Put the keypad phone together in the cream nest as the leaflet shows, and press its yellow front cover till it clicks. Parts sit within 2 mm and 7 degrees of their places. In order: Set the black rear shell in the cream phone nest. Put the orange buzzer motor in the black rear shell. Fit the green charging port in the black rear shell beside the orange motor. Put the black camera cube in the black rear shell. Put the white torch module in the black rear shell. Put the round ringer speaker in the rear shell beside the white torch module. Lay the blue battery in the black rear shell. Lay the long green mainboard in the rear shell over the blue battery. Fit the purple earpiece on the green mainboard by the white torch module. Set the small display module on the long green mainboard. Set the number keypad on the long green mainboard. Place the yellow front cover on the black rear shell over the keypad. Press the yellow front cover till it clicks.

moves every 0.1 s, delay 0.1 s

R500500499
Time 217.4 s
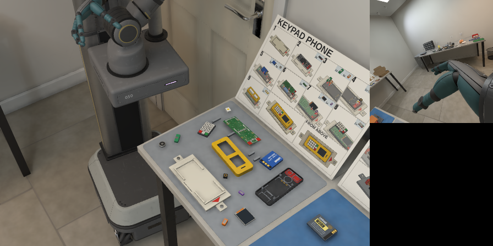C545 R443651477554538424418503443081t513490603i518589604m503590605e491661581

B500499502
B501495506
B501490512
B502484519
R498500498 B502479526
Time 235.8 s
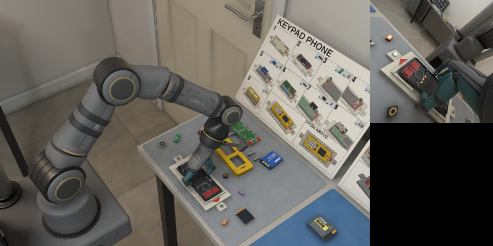C545 R502743433502600499419502442033t514508593i513571592m505538553e458653433

hold
hold
hold
Rt499508499i501491499
Rt501500500i500499500
R500499499t500499501i500501501
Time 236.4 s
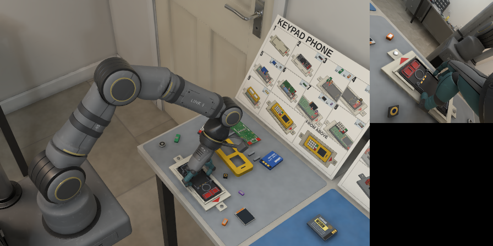C545 R502744433503600499419502442033t513508593i513571592m505538553e458654433

Rt501498502i500502502
R500498500t500498503i500503504
R500498500t500497504i500503504
R500496500t499497503i500502503
R500494500t500498502
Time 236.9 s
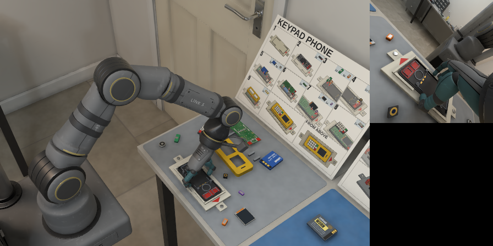C545 R502743433503600499419502442038t514505596i512574596m505538553e458653433

R500491499t500499500m500499504
R501488500m500500505
R501490500t499500499m500500505
Rm500500505
Rm500499504
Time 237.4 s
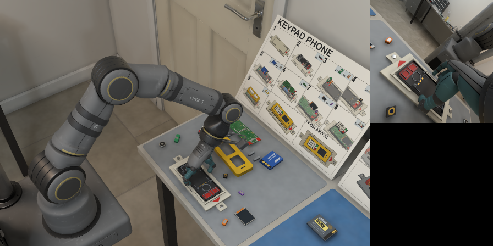C545 R502740433503600499419502442040t513504597i512575598m505537558e457652433

hold
Rm500500502
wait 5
R502493495500493500500t500505495i500494494
R504487490500485500500t501511494i501489494
R507484482500472500500t501511494i501489495
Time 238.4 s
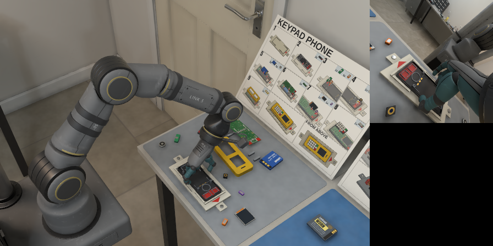C545 R502739433502600500421502439035t513507595i512571594m505537562e456651432

R510486475500460500500t501510497i501491498
R512491470500452501500t501510499i501490500
R513495468499448501500t501509500i501495500
R514498468499446501500i501495500
R513499468499446501500t501505500i501496500
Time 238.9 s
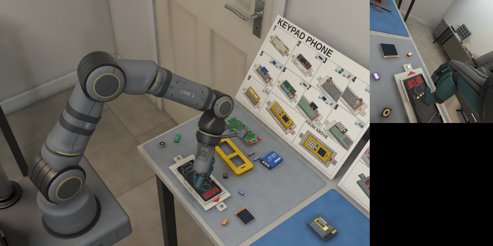C545 R507735423502600501465502406012t514522591i514557592m505537562e449644427

R513500468499446500500t500498499i501493498m500500499
R513500468499446500500t500496500i500498500m501500500
R513500468499446500500t500501500m500500501
R513502468499446500500m500500501
R513508468499446500500t500503499i500498499
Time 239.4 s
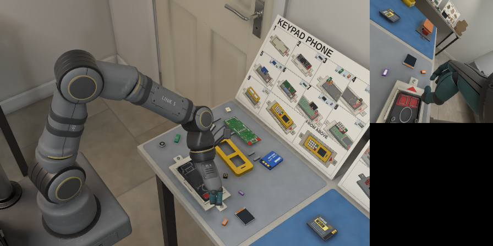C545 R512735410501600501538501407009t515523591i515553591m505537563e439637417

R513515470499448500500t501509495i502489495m500500498
R510518476499457500500t500501500i500500501m500500499
R507516482500468500500
R503511490500480500500i499506502m500500501
hold
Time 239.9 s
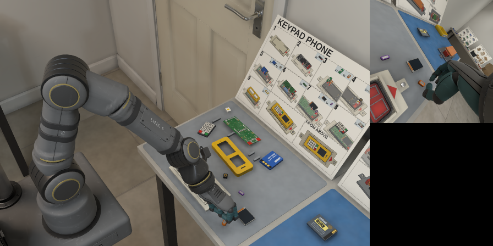C545 R516740400500600500584500445004t515527590i515551592m505537562e439636413

R501502498
hold
hold
hold
hold
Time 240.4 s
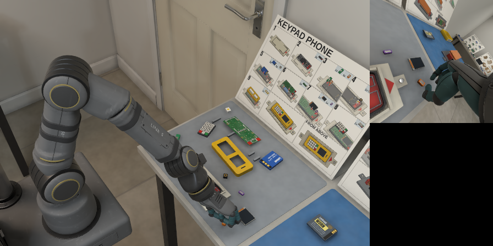C545 R516741399500600500587500450006t515526590i515553591m505537562e439637413

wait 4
R502506503500501500500
R504511505500502501500
R505513506e513506507
R504511504
R502509502
R501506501
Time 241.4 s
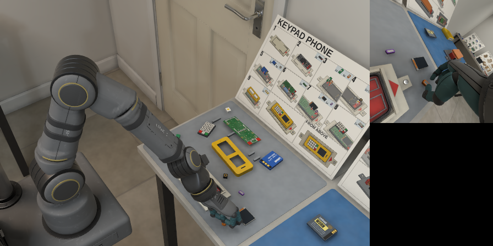C545 R517744400500600500586500449006t515526590i515553591m505537562e442638415

hold
R500502500
hold
hold
hold
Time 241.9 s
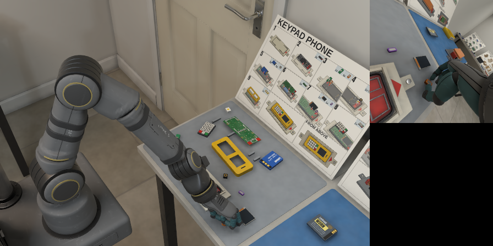C545 R517746400500600500586500449006t515526590i515553591m505537562e444639416

hold
Rt500506500i500495500
hold
hold
Rt500503500i500495500
Rt500499499i500499499
